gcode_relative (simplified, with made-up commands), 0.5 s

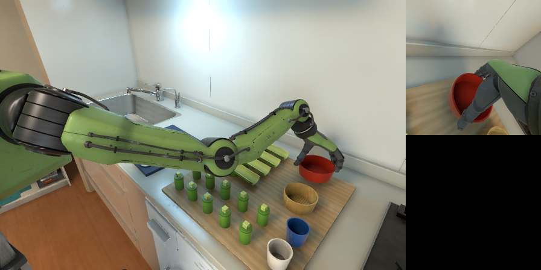R 581 -628 85, 0 -2 -100, 35 -94 2, 96, tips 16 -16 122, 21 107 124, 4 104 125, -13 100 122. Base. Camera -116 -585 532, 77 43 -48, 47 -88 -3

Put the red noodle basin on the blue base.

G91 G1 X-7.4 Y98.8 Z19.9 A-0.2 B0.6 C3.3 S91.3
M100 (thumb) -0.7 -1.5 -0.4
